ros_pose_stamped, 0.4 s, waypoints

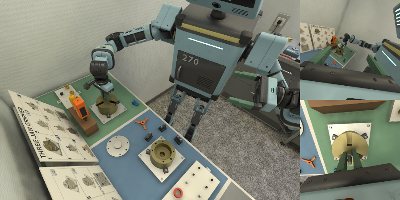R 446 -384 106, 1 0 -100, -7 -100 0, 17. L 340 187 418, 16 -99 -7, -96 -17 23, 110. Base. Camera 854 134 771, -60 -33 -73, -53 84 5
right_pose: {position: {x: 0.4462, y: -0.3838, z: 0.1064}, orientation: {x: -0.999, y: 0.037, z: -0.003, w: 0.001}}
right_gripper: {position: 0.0168}
left_pose: {position: {x: 0.3397, y: 0.1871, z: 0.4184}, orientation: {x: 0.608, y: -0.405, z: 0.464, w: 0.501}}
left_gripper: {position: 0.1100}
base: {forward: 0.0000, left: 0.0000, turn_left: 0.000}

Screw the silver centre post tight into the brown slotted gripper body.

right_pose: {position: {x: 0.4452, y: -0.3839, z: 0.1064}, orientation: {x: -0.882, y: 0.471, z: 0.000, w: 0.004}}
right_gripper: {position: 0.0000}
left_pose: {position: {x: 0.3395, y: 0.1872, z: 0.4187}, orientation: {x: 0.608, y: -0.405, z: 0.464, w: 0.501}}
base: {forward: -0.0001, left: -0.0002, turn_left: 0.000}
